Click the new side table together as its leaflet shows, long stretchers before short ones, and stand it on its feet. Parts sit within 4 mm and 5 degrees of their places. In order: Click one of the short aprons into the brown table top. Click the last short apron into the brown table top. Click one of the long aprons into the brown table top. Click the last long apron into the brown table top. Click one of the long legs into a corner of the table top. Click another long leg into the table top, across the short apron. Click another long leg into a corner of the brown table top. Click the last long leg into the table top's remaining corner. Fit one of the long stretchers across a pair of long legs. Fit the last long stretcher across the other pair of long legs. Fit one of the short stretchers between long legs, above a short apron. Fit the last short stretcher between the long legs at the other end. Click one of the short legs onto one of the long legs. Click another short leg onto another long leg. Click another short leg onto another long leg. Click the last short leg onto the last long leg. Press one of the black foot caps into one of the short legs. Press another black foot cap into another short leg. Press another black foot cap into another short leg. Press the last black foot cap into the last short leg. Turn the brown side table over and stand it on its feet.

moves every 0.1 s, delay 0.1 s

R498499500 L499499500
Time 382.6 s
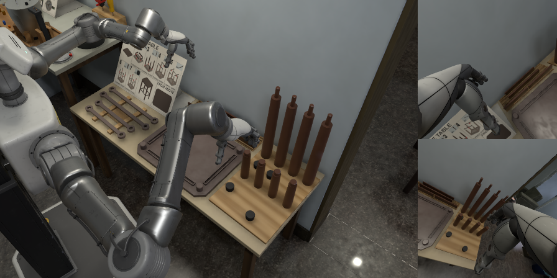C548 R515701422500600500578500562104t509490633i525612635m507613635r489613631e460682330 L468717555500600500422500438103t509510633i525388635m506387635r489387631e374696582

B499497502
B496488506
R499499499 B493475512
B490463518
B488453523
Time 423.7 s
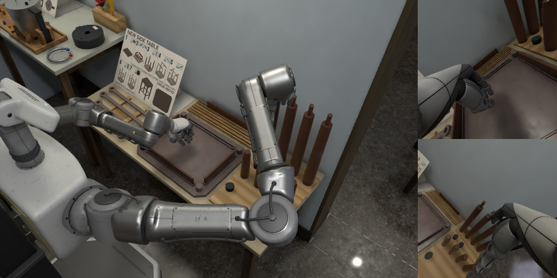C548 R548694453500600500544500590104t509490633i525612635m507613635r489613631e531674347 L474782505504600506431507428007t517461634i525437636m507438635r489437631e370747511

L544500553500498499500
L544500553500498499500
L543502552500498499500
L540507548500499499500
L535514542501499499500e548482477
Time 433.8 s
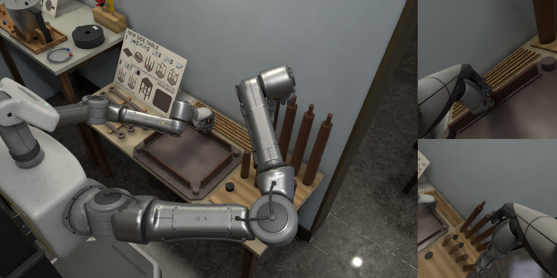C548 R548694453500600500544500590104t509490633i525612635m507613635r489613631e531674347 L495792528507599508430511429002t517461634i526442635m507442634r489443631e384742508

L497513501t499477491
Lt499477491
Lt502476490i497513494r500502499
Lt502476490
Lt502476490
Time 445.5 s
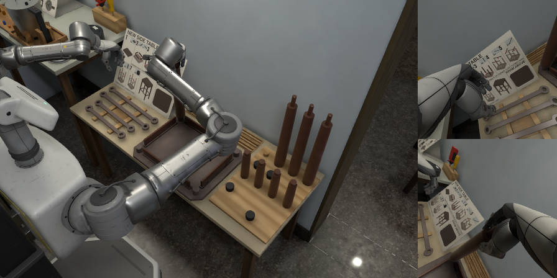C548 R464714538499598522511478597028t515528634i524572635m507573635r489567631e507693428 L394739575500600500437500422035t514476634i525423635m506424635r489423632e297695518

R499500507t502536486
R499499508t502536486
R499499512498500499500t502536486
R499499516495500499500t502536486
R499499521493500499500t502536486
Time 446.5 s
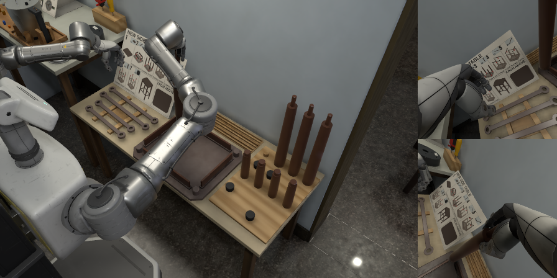C548 R463717554500600504510496599028t515528634i524572635m507573635r489567631e488686443 L394739575500600500437500422035t514476634i525423635m506424635r489423632e297695518

R500511499501500500500t502536486
R501511498t502536486
R500509498t502536486
R500511498t502535486m500486494
R500512499t502535486
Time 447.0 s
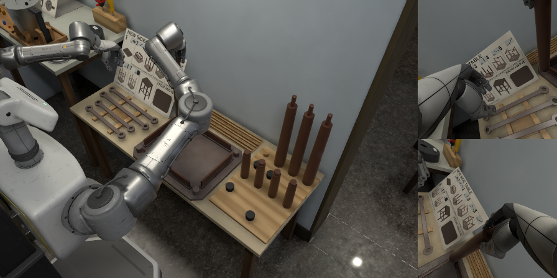C548 R463721555501600503510496599028t515528633i524572635m507573635r489567631e486688444 L394739575500600500437500422035t514476634i525423635m506424635r489423632e297695518

R501512500t504537486i498477492m500488496
Rt504537486
Rt504537486
Rt504536486
R500508498t504536486
R500502498500500500500t504536486
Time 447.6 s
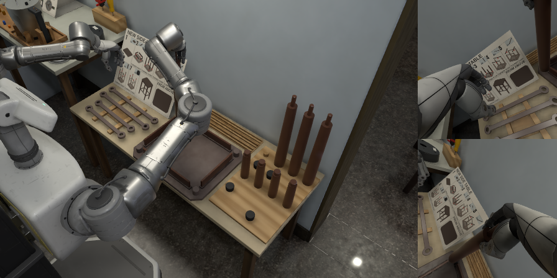C548 R463722556501600504511496599028t515528633i525572635m507573635r489567631e486688444 L394739575500600500437500422035t514476634i525423635m506424635r489423632e297695518

R500498498t504536486
R500496498t504536486
Rt504537486
R499496498t504537486
Rt504537486
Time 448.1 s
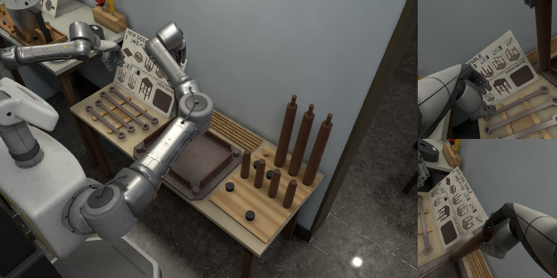C548 R464721556501600503511497599028t515529633i526573636m507573636r489567631e486688444 L394739575500600500437500422035t514476634i525423635m506424635r489423632e297695518

Rt504536486m499487495
Rt504536486
R500497498t502519495i498488497m500493498
R500499498t500501500i501500500m501500500
Rt500499500i500501500m501501500r500501500
R500498499
R500491499i499500500m500501500r500502500
R500481498t500500499i500501500r500502500
R500466498t499496499i500504499m500505499r500505500e493478502
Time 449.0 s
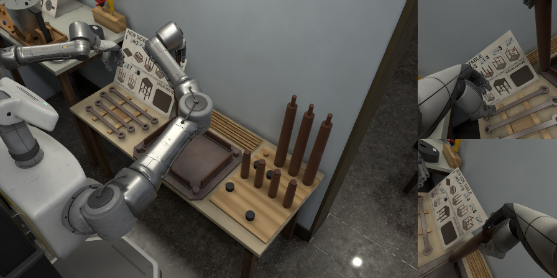C548 R463720556501600504511496599033t514526634i526575636m507575636r489568631e486687444 L394739575500600500437500422035t514476634i525423635m506424635r489423632e297695518

R500450498t499493500i500507499m500507499r500512500
R510447492t498491501i499509500m500509500r500512500
R527457482500502500500t498491501i499510500m500509500r500513500
R545473473500504500500t499493500i500508500m500507500r500511500
R555487467499504501500e537497474
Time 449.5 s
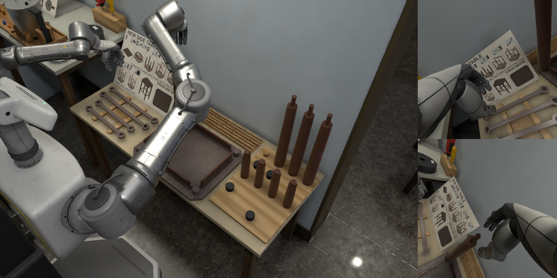C548 R468698553501600504512496599053t513516634i525585636m507586636r489583631e487674442 L394739575500600500437500422035t514476634i525423635m506424635r489423632e297695518

R559496464499504501500i500502500e540501470
R559499463499504500500e537504470
R558499464499505500500e533505468
R559499464498505501500e529504468
R559499463498504501500e526503470
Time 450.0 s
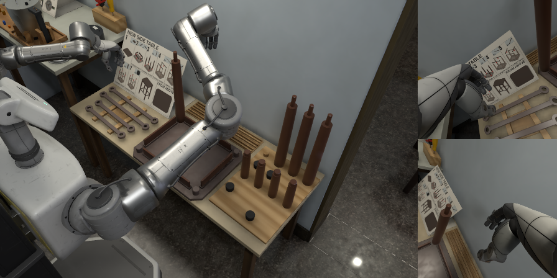C548 R498695535501600503520496598061t512512634i525590635m507590635r489590631e508675425 L394739575500600500437500422035t514476634i525423635m506424635r489423632e297695518

R559499463499504500500e524503469
R559499464499505500500
R558498465499505500500
R558498465499505500500
R558498464499504500500
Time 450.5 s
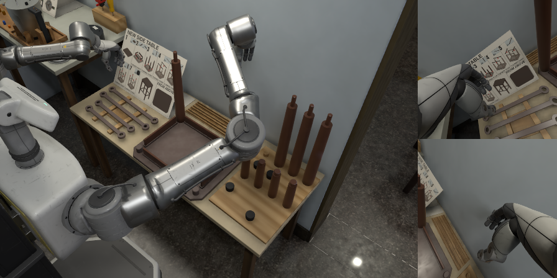C548 R529694516500600502528498596061t512512634i525590635m507590635r489590631e520676407 L394739575500600500437500422035t514476634i525423635m506424635r489423632e297695518

R558498463499504500500e511498477
R559499464499505500500e508497478
R557499465500505500500
R553499467500504500500
R542505473499503500500
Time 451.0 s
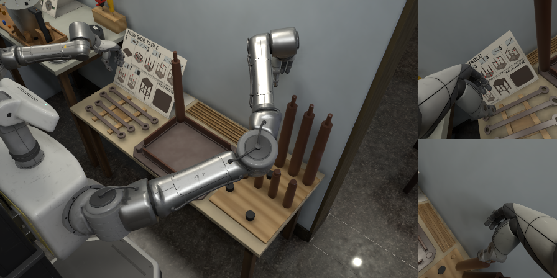C548 R559694497500600501535499594061t512512634i525590635m507590635r489590631e526676394 L394739575500600500437500422035t514476634i525423635m506424635r489423632e297695518

R526515483
R512518492500501499500
R504514496500501499500
R500507498
R499502499
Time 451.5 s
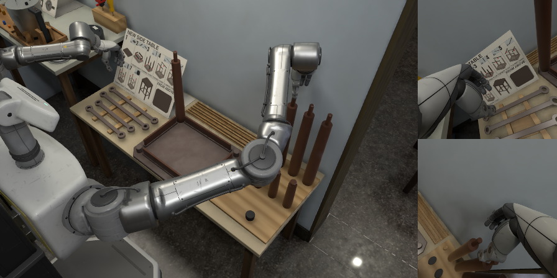C548 R572700489500600500538500592061t512512634i525590635m507590635r489590631e528679390 L394739575500600500437500422035t514476634i525423635m506424635r489423632e297695518

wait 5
R499499499
hold
hold
hold
R499512499t501504500i500496500m500496500r500497500
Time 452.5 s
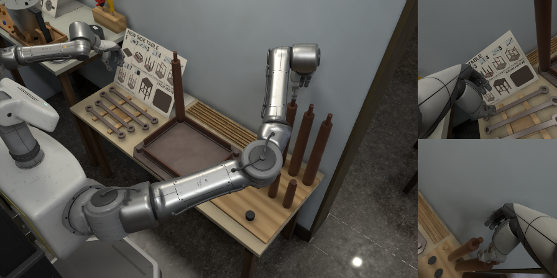C548 R572701489500600500538500592061t512512634i525590635m507590635r489590631e528680389 L394739575500600500437500422035t514476634i525423635m506424635r489423632e297695518

R499525499t501506500i500495500m500495500r500495500
R500530499i500495500m500495500r500495500
R500526499t501504500i500495500m500495500r500495500
R499523499t501503500i500495500m500495500r500495500e501511496
R499521498t500503501i500495500m500495500r500495500
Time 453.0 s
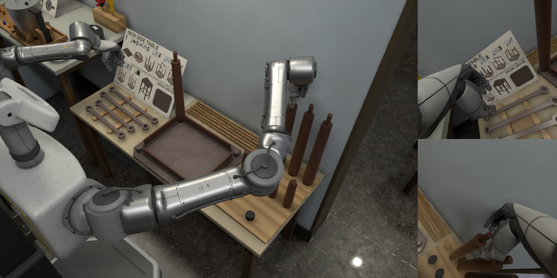C548 R572713489500600500538500592048t513519634i525583635m507582635r489583631e530686387 L394739575500600500437500422035t514476634i525423635m506424635r489423632e297695518

R500517498t500503501i500495500m500495500r500495500
R500515499t501504500i500495500m500495500r500495500
R500511499t501505500i500495500m500495500r500495500
R499507499t501505500i500495500m500495500r500495500
Rt501504500i500495500m500495500r500495500
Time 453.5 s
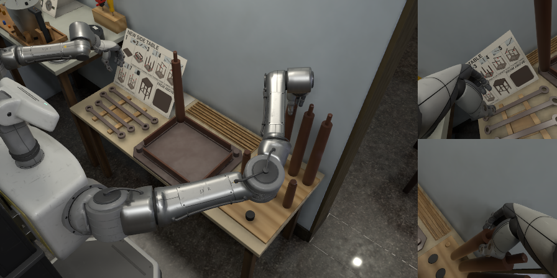C548 R572722489500600500538500592034t514524634i525575635m507575636r489575631e530690386 L394739575500600500437500422035t514476634i525423635m506424635r489423632e297695518

Rt500500499i500495500m500500499r500495500
R500501499t501509498i500497499m500498499r500495500
Rt502525494i499490497m500494498
Rt504536488i498483494m499490497
Rt504537486i497480493m499487496
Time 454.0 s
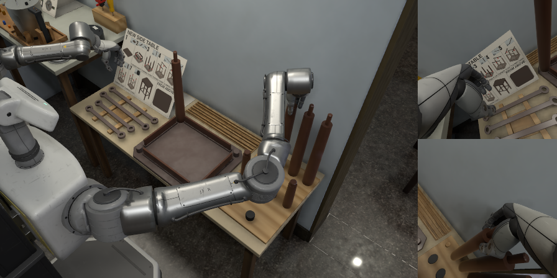C548 R572722489500600500538500592030t515527634i525572635m507574635r489568631e530690385 L394739575500600500437500422035t514476634i525423635m506424635r489423632e297695518

R500498498t504537485i497478492m500486495
R500488498t504536486
R498475499t504536486
R491457501t504536485
R480448503500498500500t504536485
R459460507499495500500t503536485
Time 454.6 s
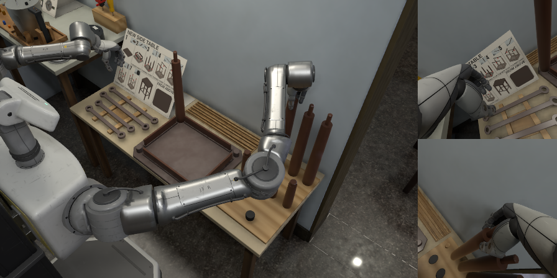C548 R571713489500600500538500592028t515529634i526572635m507574635r489568631e530686387 L394739575500600500437500422035t514476634i525423635m506424635r489423632e297695518

R441481511497493501500t503536486e496489506
R432495514497493501500t503536486
R431498514497492501500t503536486
R430499513497492501500t503536486
R430499513497492501500t503536486
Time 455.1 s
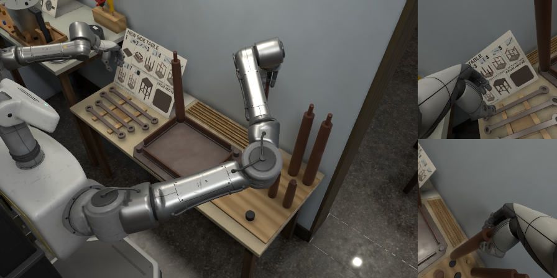C548 R542702496500600496528503596028t515529634i526572635m507574635r489568631e528680390 L394739575500600500437500422035t514476634i525423635m506424635r489423632e297695518

R429500514497492501500t503536486
R429500514497492501500t503536486e488495528
R430500514497492501500t503536486
R430499513498492501500t503536486
R430500513498492501500t503536486
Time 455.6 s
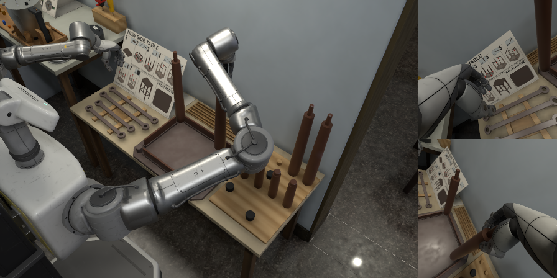C548 R505702504501600491514509599028t515529634i526572635m507574635r489568631e523678402 L394739575500600500437500422035t514476634i525423635m506424635r489423632e297695518

R431499513498492501500t503536486
R431499513497492501500t503536486
R431498513497492500500t503536486e470491538
R431499513498492500500t503536486e467492538
R431499513498492501500t503536486e465494536
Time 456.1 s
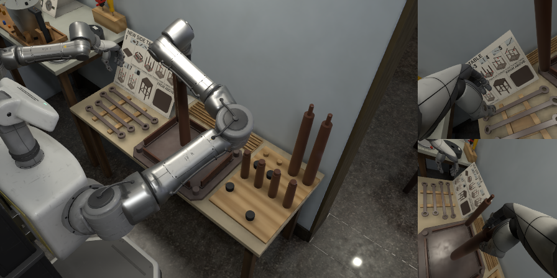C548 R468703512502599486499514599028t515529634i526572635m507574635r489568631e511676421 L394739575500600500437500422035t514476634i525423635m506424635r489423632e297695518

R431499513498492501500t503536486
R431499513498492501500t503536486
R433499512498492501500t503536486
R439500511498493500500t503536486
R453505508499495500500t503536486
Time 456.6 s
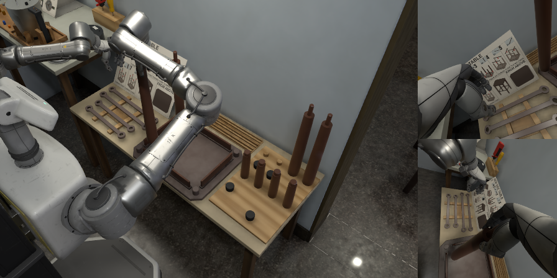C548 R431703520503598482485519597028t515529634i526572635m507574635r489568631e490672440 L394739575500600500437500422035t514476634i525423635m506424635r489423632e297695518

R468510505500497501500t503535486
R485511501500498501500t503535486
R496509499t503536486
Rt503536486
Rt503535486
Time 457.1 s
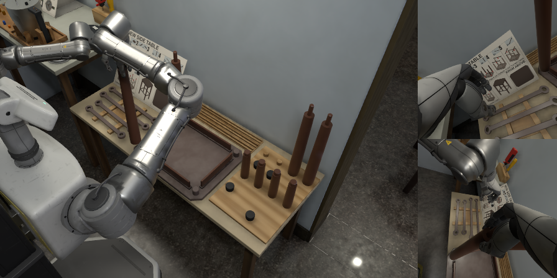C548 R416708524504598480479521596028t515529634i526572635m507574635r489568631e480674446 L394739575500600500437500422035t514476634i525423635m506424635r489423632e297695518

Rt503535486
Rt503535486
Rt503535486
Rt503535486
R501499498t503535486
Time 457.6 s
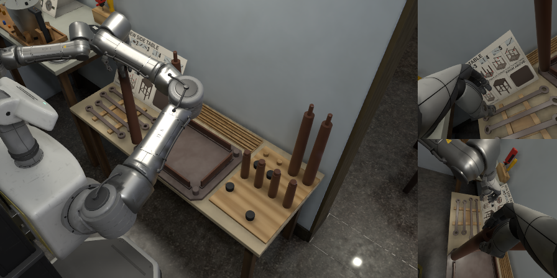C548 R416708524504598480479520596028t515529634i526572635m507574635r489568631e480674446 L394739575500600500437500422035t514476634i525423635m506424635r489423632e297695518

Rt503535486
Rt503535486
R501498499t503535486
Rt503535486
Rt503535486
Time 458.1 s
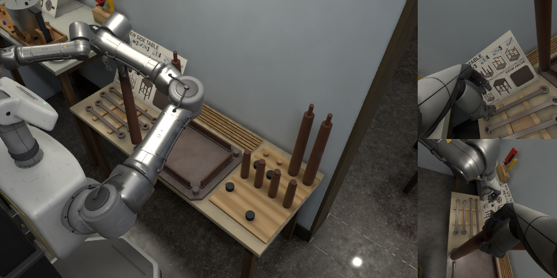C548 R417708524504598480479520596028t515529634i526572635m507574635r489568631e480674446 L394739575500600500437500422035t514476634i525423635m506424635r489423632e297695518

R500503499t503535486
R501512500t503535486
R501517500t503535486
R501515499t503535486
R500509497t503535486e502504499
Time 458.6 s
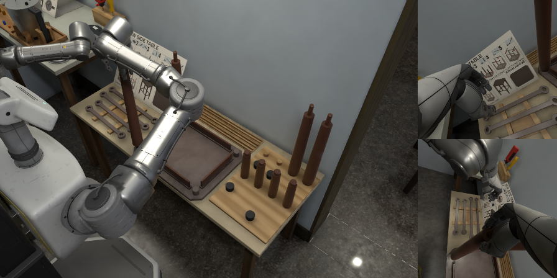C548 R417713524504598480479520596028t515529634i526572635m507574635r489568631e481677446 L394739575500600500437500422035t514476634i525423635m506424635r489423632e297695518

R501504493501500500500t502535486
R502500490t502535486i497477492
R503499488t502535486
R503499486502500501500t502535486
R504500482505500501500t502535486
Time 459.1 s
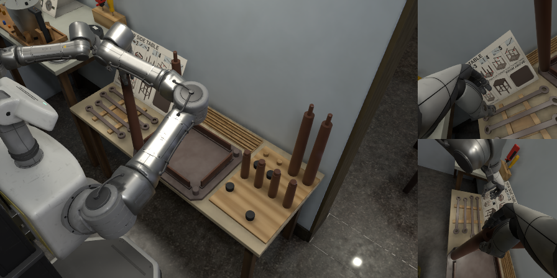C548 R418715521504598481479519596028t515529634i526572635m507574635r489568631e484678445 L394739575500600500437500422035t514476634i525423635m506424635r489423632e297695518

R506500477508500502500t502535486
R506500473509500502500t502535486
R506501474508500502500t502535486
R504504478507500502500t503535486
R503507485505500502500t503535486
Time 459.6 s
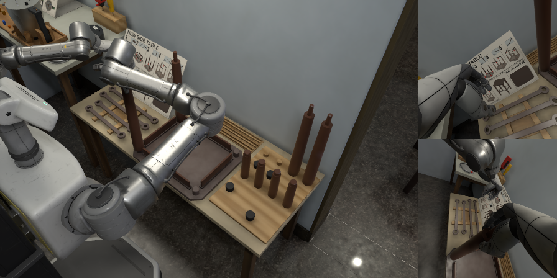C548 R420716510501600496479504598028t515529634i526572635m507574635r489568631e497683437 L394739575500600500437500422035t514476634i525423635m506424635r489423632e297695518

R502510492t503535486i496477491
R500512497t503535486
R499512499t503535486
R500510499t503535486
R501511498t503535486
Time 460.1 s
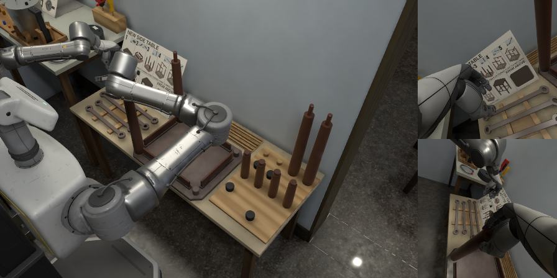C548 R421721507500600501479499598028t515528634i526572635m507574635r489568631e500689434 L394739575500600500437500422035t514476634i525423635m506424635r489423632e297695518

R501512499t503536486
Rt504537485i497479493m499488496
R501511499t504537485
Rt504537485
Rt504537485
R501508499t504537485
R501502499t504537485
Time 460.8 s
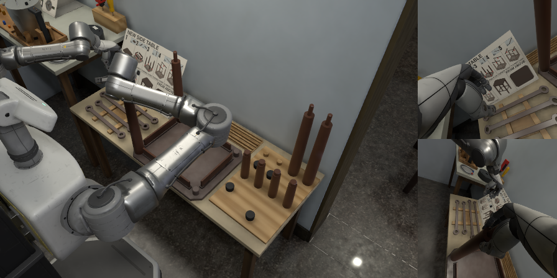C548 R421722507500600501479499598028t515529633i526572635m506573635r489568631e500690434 L394739575500600500437500422035t514476634i525423635m506424635r489423632e297695518

R501498499500500500500t504537485
R500496499t504537485
R500496498t504537485
R500496498t504537485
Rt504536485
Rt504536485m500487495
